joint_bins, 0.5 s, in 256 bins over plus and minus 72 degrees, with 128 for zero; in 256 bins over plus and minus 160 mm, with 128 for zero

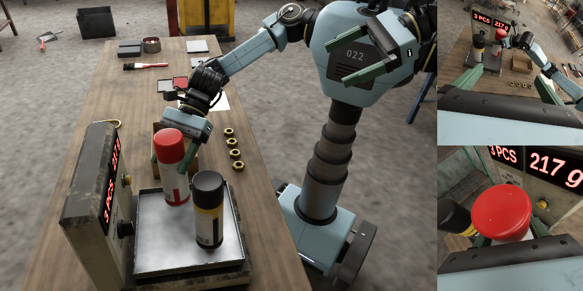R joints 58 30 -41 91 -148 72 31, 663 -207 221, 79 10 -61, 12 -99 -1, 66. L joints 71 20 -25 126 -108 98 37, 393 36 433, 48 -71 -51, -76 -63 16, 110. Torso joints 278. Camera 1009 190 705, -62 -46 -64, -60 80 0

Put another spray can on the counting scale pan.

124 126 126 123 125 120 127 132 128 128 128 128 128 128 128 255 128
